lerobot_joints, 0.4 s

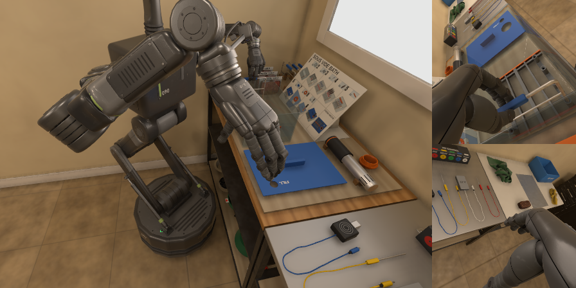R joints 109 41 -65 78 -108 97 -148, 568 -265 428, 0 0 -100, 100 0 0, 96, tips 15 -12 123, 21 106 124, 4 106 125, -13 107 122, -28 104 102. L joints 101 134 -85 130 118 -75 -45, 174 438 200, 0 0 -100, -77 64 0, 7, tips 16 -35 124, 24 -57 126, 7 -57 125, -10 -43 56, -22 -42 51. Torso joints 284. Base. Camera 707 -554 719, -45 60 -66, 78 62 4
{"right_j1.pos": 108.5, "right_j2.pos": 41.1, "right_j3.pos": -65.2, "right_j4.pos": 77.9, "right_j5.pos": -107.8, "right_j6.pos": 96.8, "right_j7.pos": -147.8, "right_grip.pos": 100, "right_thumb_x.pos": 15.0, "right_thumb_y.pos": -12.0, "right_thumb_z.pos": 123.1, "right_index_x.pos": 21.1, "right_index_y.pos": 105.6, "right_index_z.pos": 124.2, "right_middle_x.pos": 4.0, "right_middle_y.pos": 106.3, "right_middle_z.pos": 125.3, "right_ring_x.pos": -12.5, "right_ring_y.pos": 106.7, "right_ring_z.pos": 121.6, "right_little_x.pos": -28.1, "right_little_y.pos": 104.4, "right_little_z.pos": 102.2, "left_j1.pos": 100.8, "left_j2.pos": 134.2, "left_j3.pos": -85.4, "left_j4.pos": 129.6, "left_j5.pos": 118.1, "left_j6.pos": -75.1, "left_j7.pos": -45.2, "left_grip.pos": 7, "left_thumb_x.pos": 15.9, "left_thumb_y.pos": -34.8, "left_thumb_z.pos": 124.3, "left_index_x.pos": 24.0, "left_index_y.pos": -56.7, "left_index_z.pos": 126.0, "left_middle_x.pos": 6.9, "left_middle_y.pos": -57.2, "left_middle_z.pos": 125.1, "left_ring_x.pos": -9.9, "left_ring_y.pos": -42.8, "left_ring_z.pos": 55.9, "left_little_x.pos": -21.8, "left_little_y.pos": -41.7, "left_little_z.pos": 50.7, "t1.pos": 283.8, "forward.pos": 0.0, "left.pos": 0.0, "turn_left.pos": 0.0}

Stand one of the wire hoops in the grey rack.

{"right_j1.pos": 108.6, "right_j2.pos": 41.1, "right_j3.pos": -65.2, "right_j4.pos": 77.9, "right_j5.pos": -107.7, "right_j6.pos": 96.8, "right_j7.pos": -147.8, "right_grip.pos": 100, "right_thumb_x.pos": 14.9, "right_thumb_y.pos": -12.0, "right_thumb_z.pos": 123.1, "right_index_x.pos": 21.1, "right_index_y.pos": 105.6, "right_index_z.pos": 124.2, "right_middle_x.pos": 3.9, "right_middle_y.pos": 106.3, "right_middle_z.pos": 125.3, "right_ring_x.pos": -12.6, "right_ring_y.pos": 106.7, "right_ring_z.pos": 121.6, "right_little_x.pos": -28.2, "right_little_y.pos": 104.3, "right_little_z.pos": 102.2, "left_j1.pos": 100.9, "left_j2.pos": 134.7, "left_j3.pos": -89.0, "left_j4.pos": 129.6, "left_j5.pos": 116.8, "left_j6.pos": -72.2, "left_j7.pos": -46.0, "left_grip.pos": 0, "left_thumb_x.pos": 19.0, "left_thumb_y.pos": -49.9, "left_thumb_z.pos": 119.2, "left_index_x.pos": 21.9, "left_index_y.pos": -47.4, "left_index_z.pos": 122.1, "left_middle_x.pos": 6.2, "left_middle_y.pos": -50.8, "left_middle_z.pos": 122.1, "left_ring_x.pos": -10.1, "left_ring_y.pos": -43.0, "left_ring_z.pos": 55.8, "left_little_x.pos": -21.0, "left_little_y.pos": -40.9, "left_little_z.pos": 51.0, "t1.pos": 283.9, "forward.pos": 0.1, "left.pos": -0.1, "turn_left.pos": 0.0}
